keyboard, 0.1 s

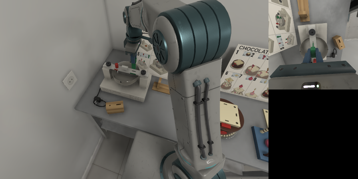R -2 467 511, 0 100 1, -31 1 -95, 15. Base. Camera 720, 0 83 56, 100 0 0

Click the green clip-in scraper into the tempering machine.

> f4 x15
